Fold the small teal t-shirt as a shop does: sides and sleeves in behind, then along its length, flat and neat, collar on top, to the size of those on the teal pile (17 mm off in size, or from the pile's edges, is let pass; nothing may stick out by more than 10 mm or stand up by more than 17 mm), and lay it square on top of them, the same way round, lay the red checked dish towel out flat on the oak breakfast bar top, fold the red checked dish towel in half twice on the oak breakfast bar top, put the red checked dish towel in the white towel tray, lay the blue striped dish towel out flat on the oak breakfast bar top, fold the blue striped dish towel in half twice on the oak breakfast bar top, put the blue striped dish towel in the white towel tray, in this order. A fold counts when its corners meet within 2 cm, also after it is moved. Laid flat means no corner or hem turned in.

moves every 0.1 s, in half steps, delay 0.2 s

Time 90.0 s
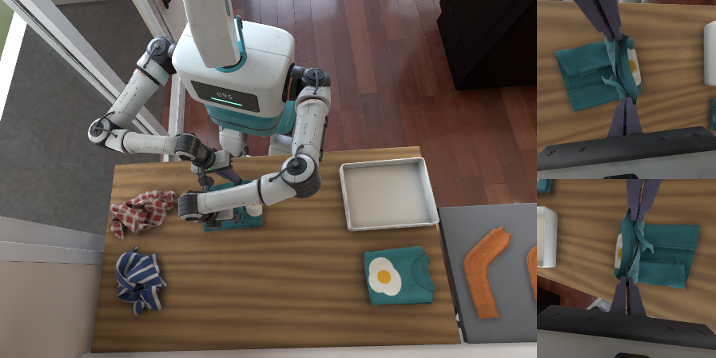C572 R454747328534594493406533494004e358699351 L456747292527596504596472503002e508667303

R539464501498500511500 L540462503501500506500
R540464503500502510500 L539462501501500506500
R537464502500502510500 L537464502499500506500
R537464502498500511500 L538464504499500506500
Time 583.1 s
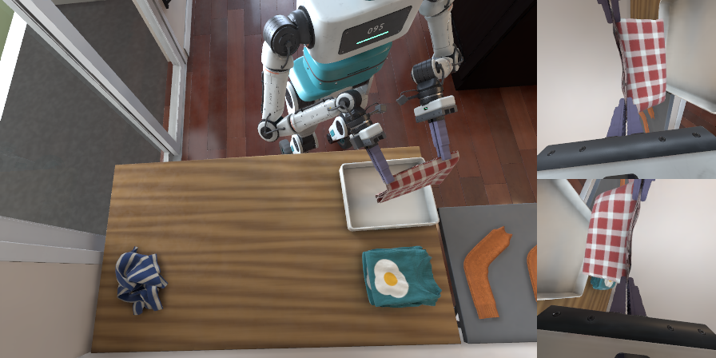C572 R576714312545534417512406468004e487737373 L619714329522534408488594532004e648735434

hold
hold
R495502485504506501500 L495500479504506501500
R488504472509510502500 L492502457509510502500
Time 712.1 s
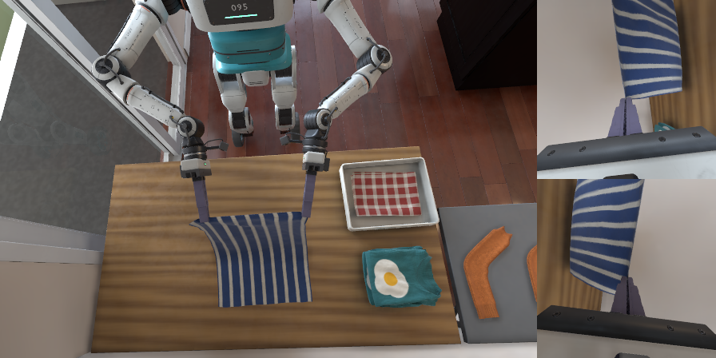C572 R441704282513532406502405468002e371674389 L512703285486532406499595533002e568695405

R500500480 L502500479 B489500500
R502498481 L502500481 B490500500
R500498484 L502500483 B491500500
R501500485 L501500485 B493500500
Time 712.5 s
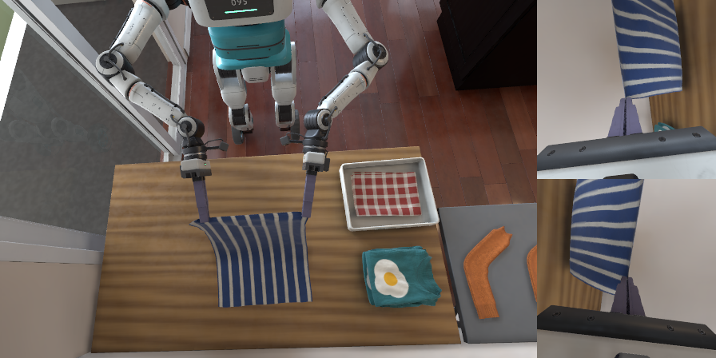C572 R441704282513532406502405468002e374674392 L512703285486532406499595533002e565694408

R501502485 L501500487 B494500500
R500502490 L502500489 B494500500
R498500492 L500500492 B495500500
R499498496 L501498496 B497500500
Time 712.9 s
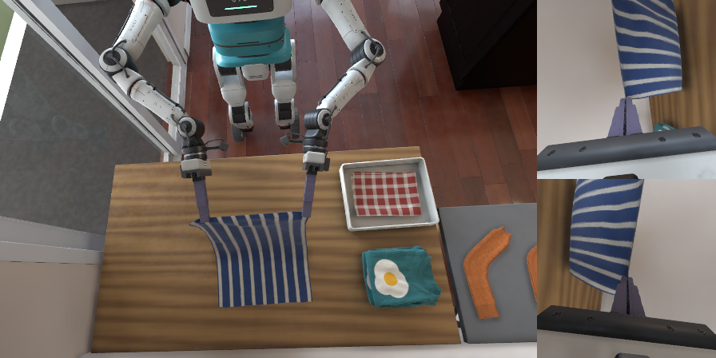C572 R441704282513532406502405468002e376674395 L512704285486532406499595533002e564694409

R499500496 L501500496
B499500500
hold
hold
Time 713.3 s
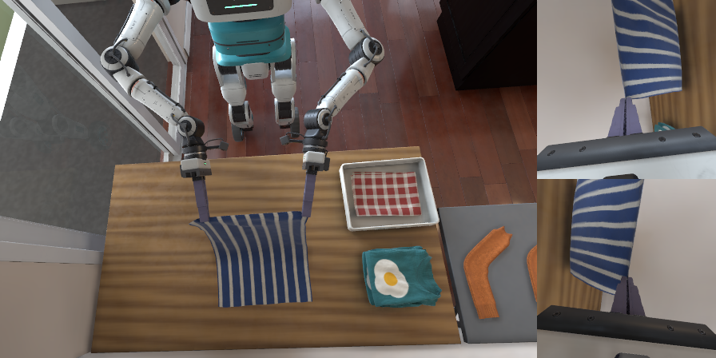C572 R441704282513532406502405468002e376674395 L512704285486532406499595533002e563693410

R500500500
hold
hold
hold
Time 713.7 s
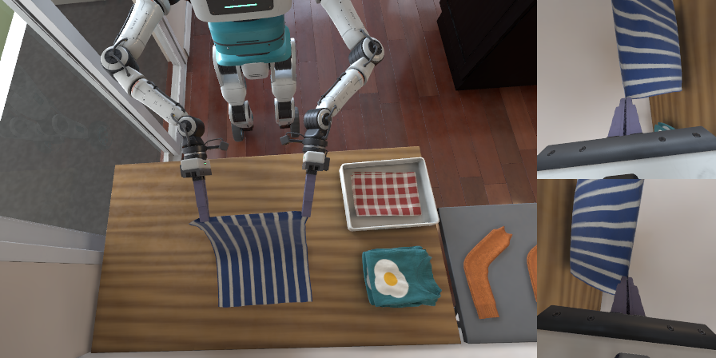C572 R441704282513532406502405468002e376674395 L512703285486532406499595532002e563693410

L500500500
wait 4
R499520525 L499520523
R496542548 L498542548
R496550556502500500500 L496548556502500500500
R496548556 L498548554
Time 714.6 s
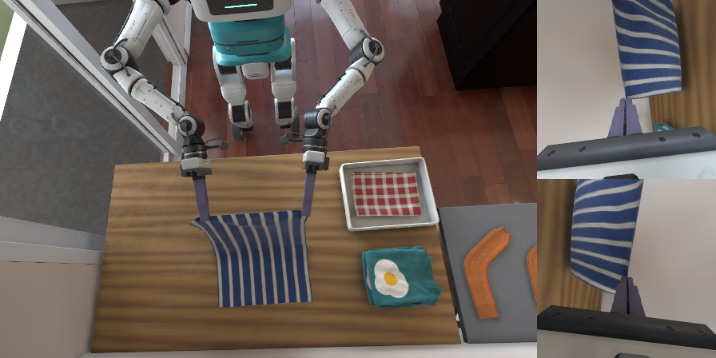C572 R441707286513533406502405467002e373677397 L512707289486532406499594533002e566697413

R496548556 L498550554
R496550554502500502500 L498550554502500502500
R497550552e484518512 L497550552
R497552552 L497552552
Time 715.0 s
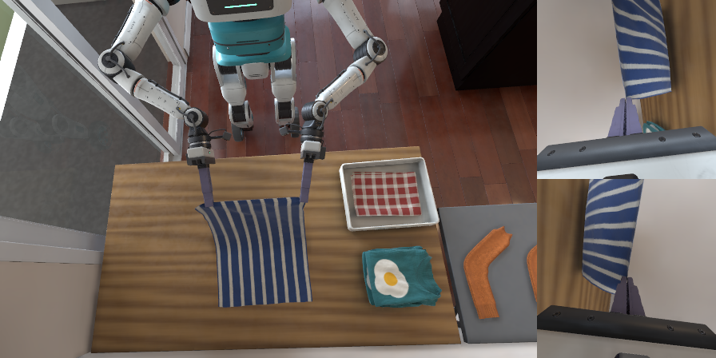C572 R440716297513533406501406467002e369681400 L511716300486533407499594533002e569703419

R497552552502500500500 L497552552502500500500
R497554552 L497552552
R497552552 L497552550502500500500
R497554552502500500500 L497554552
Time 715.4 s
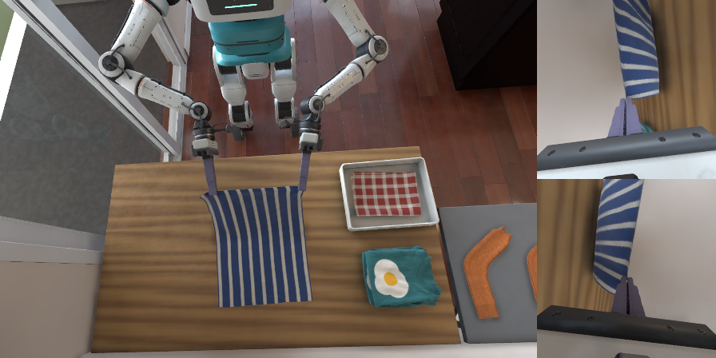C572 R439728309513534407502406466002e365687403 L511727311486534407499594534002e573709427

R496560554 L498560556502500502500
R497566558502500502500e495530515 L497566560504500501500
R495570561504502501500e497530515 L497570560
R497568560e498536519 L499570558502498500500
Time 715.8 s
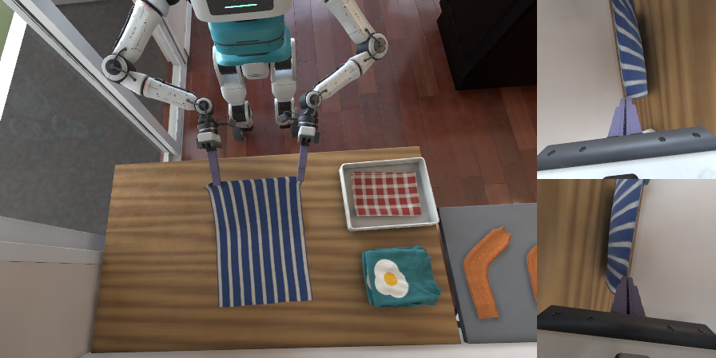C572 R439740321513535407501406465002e362694407 L510740323486535407499593536002e575715436

R497562552502500502500e498534519 L497560552
R497554544e501526514 L497552544504500499500
R499550539502500500500 L499552539
R498548535504500499500 L500548535502500502500
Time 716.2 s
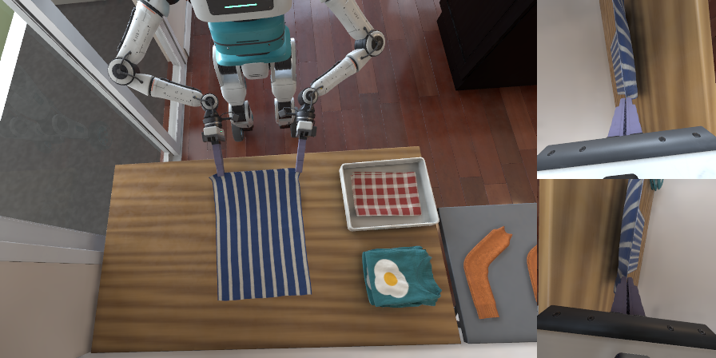C572 R438755334513537408502407463002e362702411 L510754336486536408498593537002e576721446

R498528521 L498528521e501506512
R499508506 L499510506
hold
L500500500502500500500
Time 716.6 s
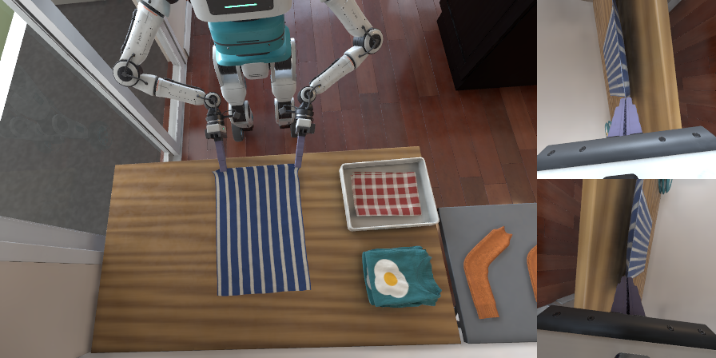C572 R438764341513539409502408461002e362706414 L509764343486538408498592538002e576724452

hold
hold
R498520519498500500500 L500520518498500500500
R498538537496500501500 L500538537
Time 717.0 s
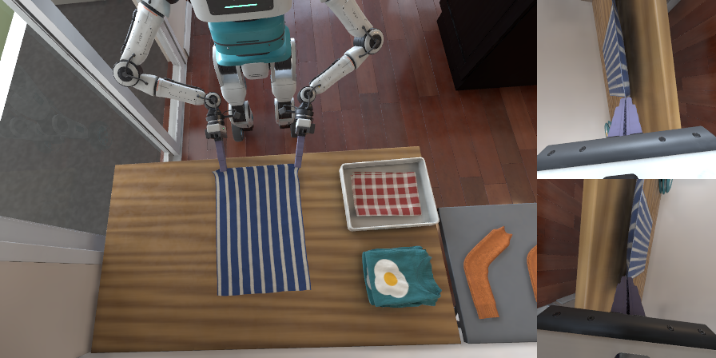C572 R438764341513539409502408461002e362706414 L509764343486538409498592539002e576724451

R498532535 L499532533498500500500
R497516523 L500516518
R498510519 L501510512500498500500
R498510517 L500508510
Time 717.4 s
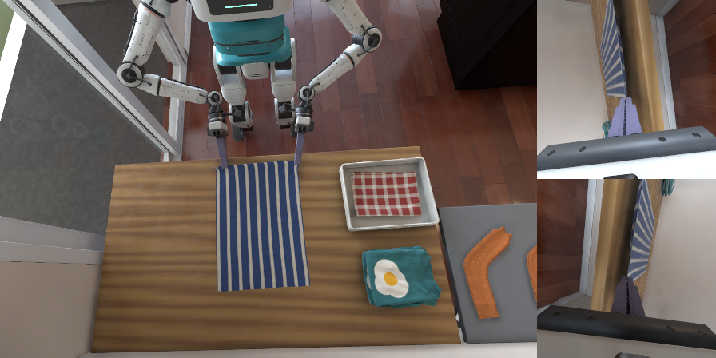C572 R438770347513537408502407463002e363710416 L509769349486537408499593538002e576726456

R498506511 L499504506
R499502504 L500502502
hold
hold
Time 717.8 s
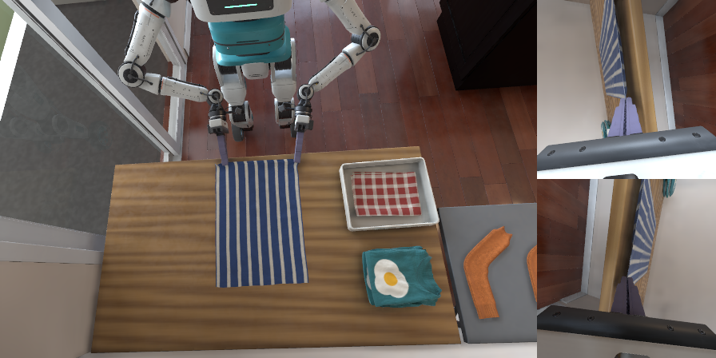C572 R438771350513537408502407463002e362712418 L509771351486537408498593538002e575727458

R500496498500500500508 L502496498500500500510
R499492496500500500518e501492494 L502492498500500500518
R499490496e500490492 L501490496
R502492498 L499492496
R502498498
